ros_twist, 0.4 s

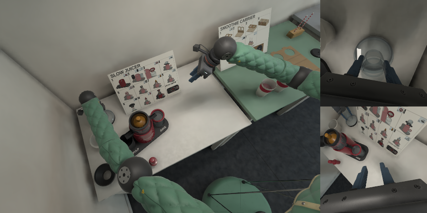R 778 -62 329, 33 38 -86, 64 -76 -10, 34. L 1047 414 59, -1 -1 -100, 94 -35 0, 53. Base. Camera 454 347 972, 40 -25 -88, -61 -79 -5

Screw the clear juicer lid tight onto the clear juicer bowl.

right_twist: {linear: {x: 0.000, y: 0.000, z: 0.000}, angular: {x: 0.00, y: 0.00, z: 0.00}}
right_gripper: {position: 0.034}
left_twist: {linear: {x: -0.005, y: 0.000, z: 0.001}, angular: {x: 0.01, y: -0.02, z: 0.00}}
left_gripper: {position: 0.043}
cmd_vel: {linear: {x: 0.000, y: 0.000}, angular: {z: 0.000}}
